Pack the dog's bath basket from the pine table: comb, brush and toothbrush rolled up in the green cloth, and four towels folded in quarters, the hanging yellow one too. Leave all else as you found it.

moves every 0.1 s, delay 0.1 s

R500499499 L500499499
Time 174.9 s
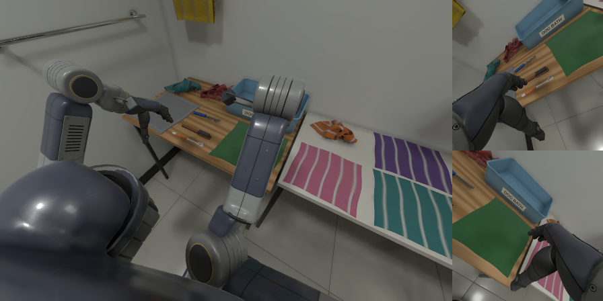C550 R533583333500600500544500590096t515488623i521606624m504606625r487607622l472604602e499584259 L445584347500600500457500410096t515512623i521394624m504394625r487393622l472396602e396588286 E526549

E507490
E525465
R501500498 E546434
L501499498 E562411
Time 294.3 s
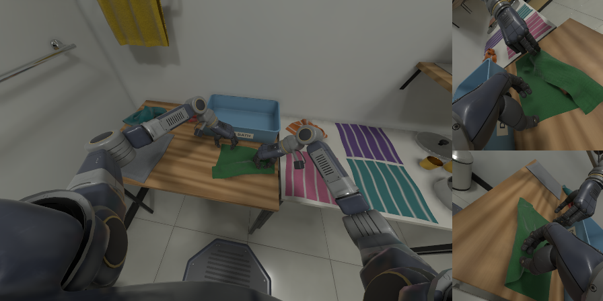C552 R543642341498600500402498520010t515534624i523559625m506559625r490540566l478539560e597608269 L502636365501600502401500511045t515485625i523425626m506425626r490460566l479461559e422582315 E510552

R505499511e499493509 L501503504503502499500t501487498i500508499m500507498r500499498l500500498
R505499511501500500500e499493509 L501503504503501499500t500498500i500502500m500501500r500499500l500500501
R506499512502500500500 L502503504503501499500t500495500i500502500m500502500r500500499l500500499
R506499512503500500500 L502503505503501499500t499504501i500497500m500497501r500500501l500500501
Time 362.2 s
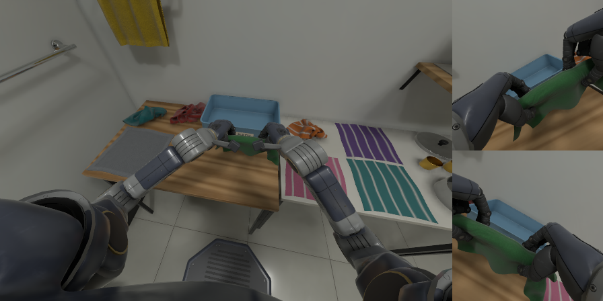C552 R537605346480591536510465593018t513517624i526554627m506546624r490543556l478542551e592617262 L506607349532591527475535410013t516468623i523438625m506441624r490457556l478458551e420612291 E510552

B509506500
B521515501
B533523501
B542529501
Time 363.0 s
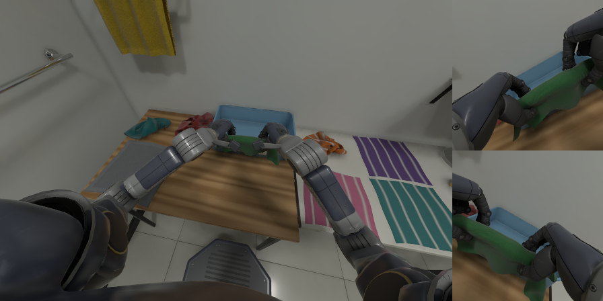C552 R537606346480591536510465593018t513517624i526554627m506546624r490543556l478542551e593617258 L507607349532591526475535410013t516468623i523438625m506441624r490457556l478458551e422612287 E510552

B530520501
B519513500
hold
hold
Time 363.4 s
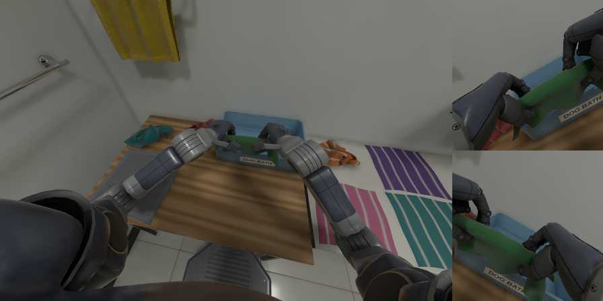C552 R537605345480591536510465593018t513517624i526554627m506546624r490543556l478542551e592617260 L507607348532591526476535409013t516468623i523438625m506441624r490457556l478458551e421612289 E510552

hold
hold
hold
hold
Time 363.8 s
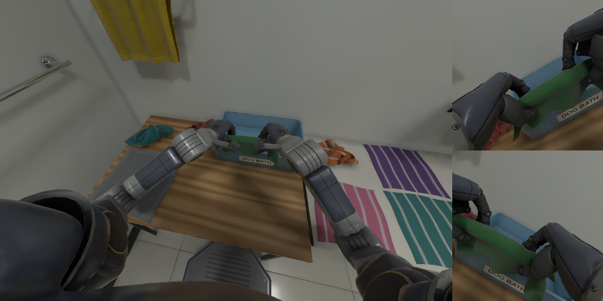C552 R537605346480591536510465593018t513517624i526554627m506546624r490543556l478542551e591617262 L506607349532591527475535410013t516468623i523438625m506441624r490457556l478458551e420612291 E510552

hold
hold
hold
hold
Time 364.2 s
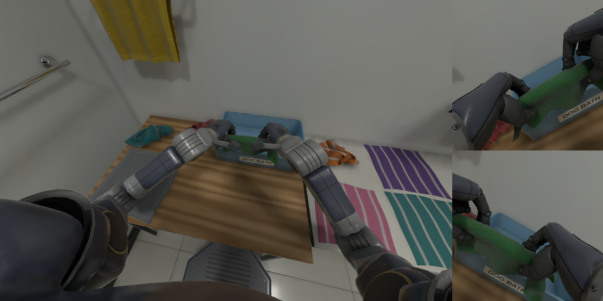C552 R537605346480591536510465593018t513517625i526554627m506546624r490543556l478542551e592617262 L506607349532591527475535410013t516468623i523438625m506441624r490457556l478458551e420612291 E510552

hold
hold
hold
hold
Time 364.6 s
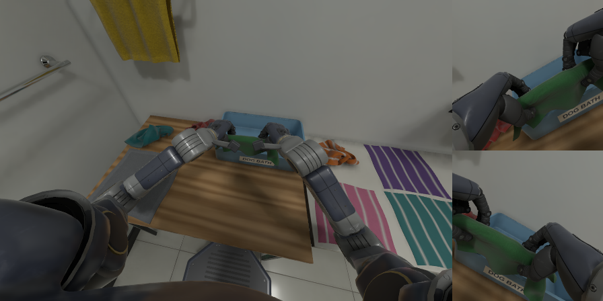C552 R537605346480591536510465593018t513517625i526554627m506546624r490543556l478542551e592617262 L506607349532591527475535410013t516468623i523438625m506441624r490457556l478458551e420612291 E510552

hold
hold
hold
hold
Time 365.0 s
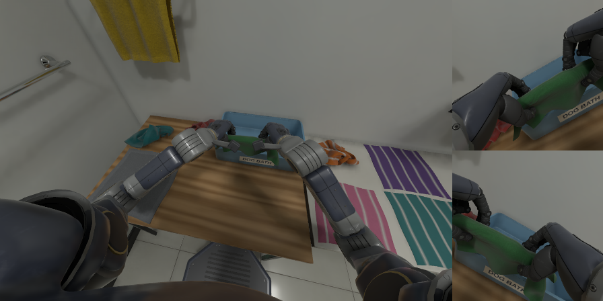C552 R537605346480591536510465593018t513517625i526554627m506546624r490543556l478542551e592617262 L506607349532591527475535410013t516468623i523438625m506441624r490457556l478458551e420612291 E510552

hold
hold
hold
hold
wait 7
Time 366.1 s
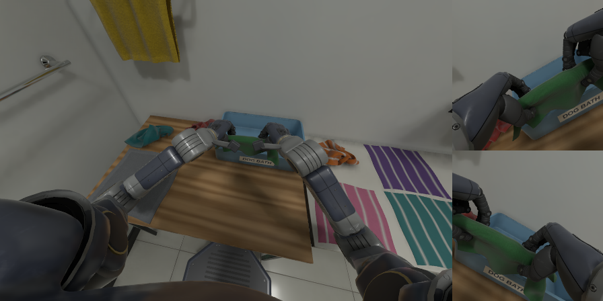C552 R537605346480591536510465593018t513517625i526554627m506546624r490543556l478542551e592617262 L506607349532591527475535410013t516468623i523438625m506441624r490457556l478458551e420612291 E510552

hold
hold
hold
hold
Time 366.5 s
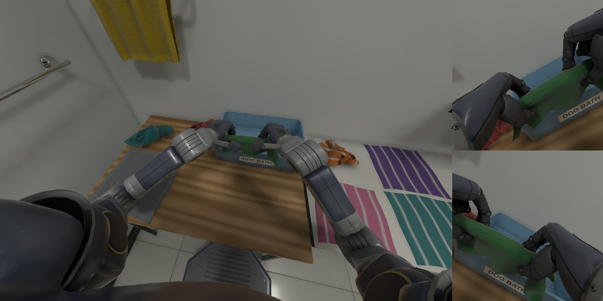C552 R537605346480591536510465593018t513517625i526554627m506546624r490543556l478542551e592617262 L506607349532591527475535410013t516468623i523438625m506441624r490457556l478458551e420612291 E510552

R508498515501500500500 L508498516501500500500
R516498532502500499500 L516498532502500500500
R519498538502500499500t502514498i496489496 L519499538502500500500e511486525
R518499536502500500500t502515498i496488496 L518499537502500499500e511486523
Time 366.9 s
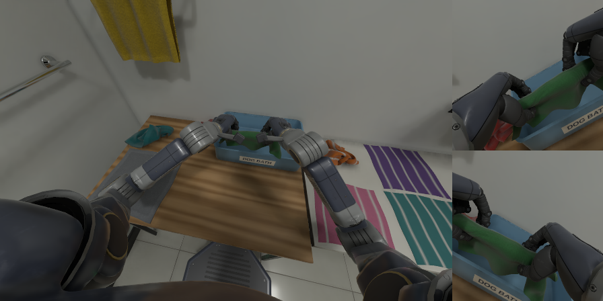C552 R541605355481591538510464593017t513518624i526554627m506546624r490543556l478542551e593615264 L511606358531591528475536410013t516468623i523438625m506441624r490457556l478458551e423610296 E510552

R517498534503500500500m500497498 L516497535503500499500e512487520
R515498532503500499500t502515498 L515497533503500499500e513488518
R514498531503500499500 L514498532503500499500e513489516
R514500531503500499500 L513500532503500499500e513489514
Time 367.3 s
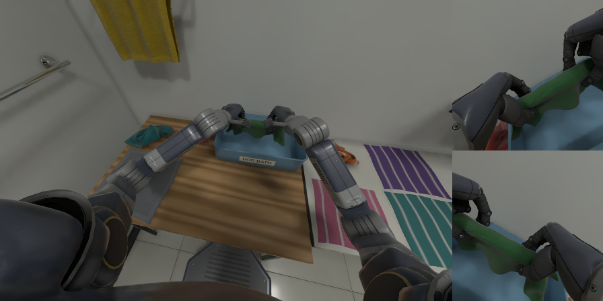C552 R548605370481590540510461591017t514518624i527554627m506546624r490543556l478542551e596610269 L518606374532589531476539411012t515467623i523439625m506441624r490457556l478458551e428604305 E510552

R514502532t501516498 L513502532
R513506532 L512505531501500500500
R512510531e500489514 L512509531
R511514529m499497499e500490513 L511513529
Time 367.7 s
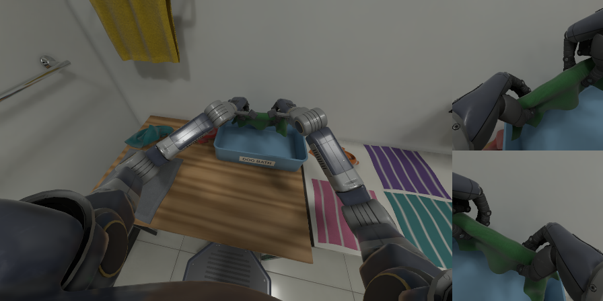C552 R554607384482589542510459591017t515517625i526554627m506546624r490543556l478542551e596605275 L524608388533589532475541412012t515467623i523439625m506441624r490457556l478458551e434599311 E510552

R509516524e497493510 L509516524
R507517519e495497507 L506517518
R504518513e495500504 L503517512
R502520508e496502502 L502519508
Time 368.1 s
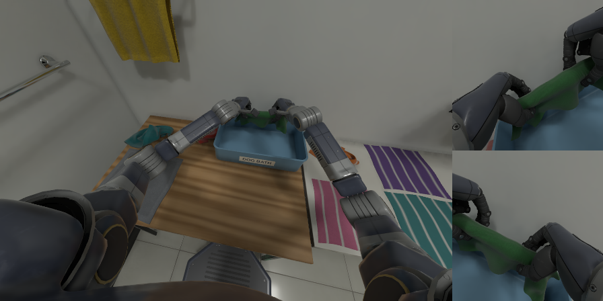C552 R558614395482589542510459591017t515517625i526554627m506546624r490543556l478542551e595602279 L527616398533589532476541412012t515467623i523439625m506441624r490457556l478458551e440597314 E510552

R501521505 L501520505
R501522504 L501521504
R500521502 L500520503
R500519501 L500519501
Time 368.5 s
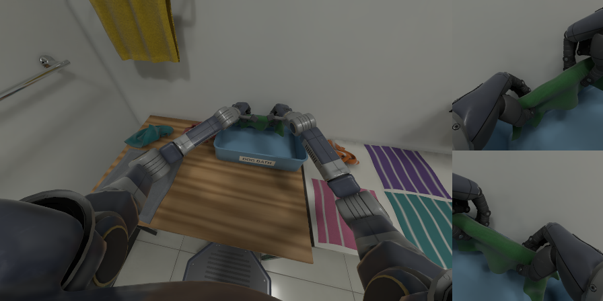C552 R559623398482589542510459591017t516517625i526554627m506546624r490543556l478542551e593603279 L528625401533589533476541412012t515467623i523439625m506441624r490457556l478458551e442599313 E510552

R500516500 L500516500
R500515498 L500514499
R499513498 L499512499
R499512498 L499512498
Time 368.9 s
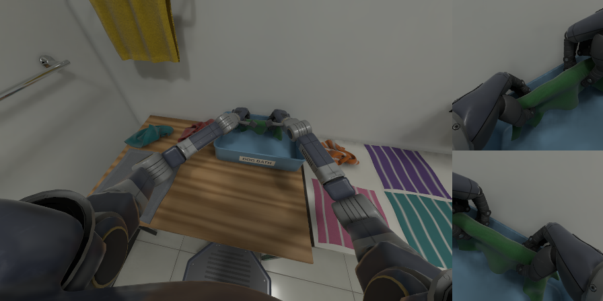C552 R559631398482589542510459591017t516517625i526554627m506545624r490543556l478542551e591606278 L528632401533589533476541412012t515467623i523439625m506441624r490457556l478458551e444602311 E510552

R499510498 L499511498e501500500
R499509497 L499508498
L499504498
hold
